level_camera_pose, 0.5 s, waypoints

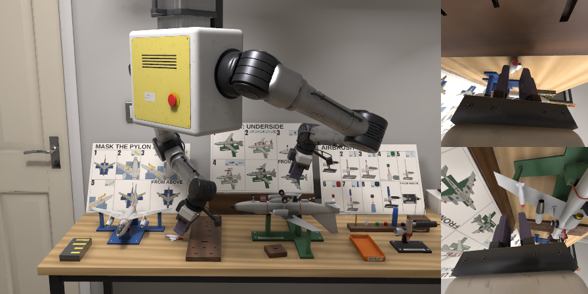R 280 438 1563, -25 93 28, -1 28 -96, 18. L -135 599 1417, -44 88 18, -34 2 -94, 21. Base. Camera 643, 0 21 98, 100 0 0
R570610641475593528499528404018 L466650604456588518466502406021 B500500500

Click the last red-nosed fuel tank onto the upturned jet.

R570610641474593527500527404018 L452643606502597522467522408021
